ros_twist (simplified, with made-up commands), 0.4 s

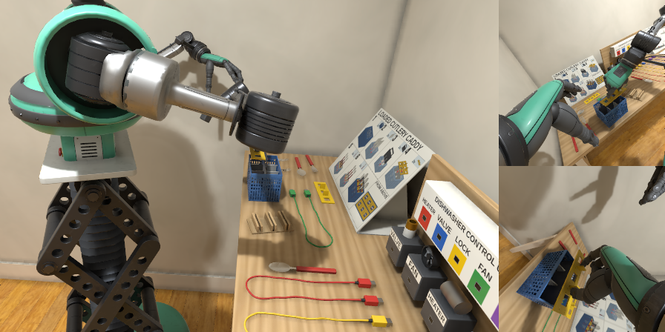R 444 64 176, 44 -13 -89, 32 95 2, 31, tips 16 15 125, 16 76 125, 6 45 63, -10 42 56, -22 42 51. L 399 273 307, 7 -49 -87, -73 57 -38, 96, tips 15 12 123, 21 -106 124, 4 -106 125, -13 -107 122, -28 -104 102. Base. Camera 13 -857 583, 37 82 -43, 92 -38 7

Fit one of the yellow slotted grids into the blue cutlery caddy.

right_twist: {linear: {x: 0.000, y: 0.029, z: -0.070}, angular: {x: -0.05, y: -0.06, z: -0.03}}
right_gripper: {position: 0.016}
right_thumb: {thumb_x: 0.000, thumb_y: 0.000, thumb_z: 0.000}
right_index: {index_x: 0.000, index_y: 0.000, index_z: 0.000}
right_middle: {middle_x: 0.000, middle_y: 0.000, middle_z: 0.000}
right_ring: {ring_x: 0.000, ring_y: 0.000, ring_z: 0.000}
right_little: {little_x: 0.000, little_y: 0.000, little_z: 0.000}
left_twist: {linear: {x: 0.000, y: 0.000, z: 0.000}, angular: {x: 0.00, y: 0.00, z: 0.00}}
left_gripper: {position: 0.096}
left_thumb: {thumb_x: 0.000, thumb_y: 0.000, thumb_z: 0.000}
left_index: {index_x: 0.000, index_y: 0.000, index_z: 0.000}
left_middle: {middle_x: 0.000, middle_y: 0.000, middle_z: 0.000}
left_ring: {ring_x: 0.000, ring_y: 0.000, ring_z: 0.000}
left_little: {little_x: 0.000, little_y: 0.000, little_z: 0.000}
cmd_vel: {linear: {x: 0.000, y: 0.000}, angular: {z: 0.000}}
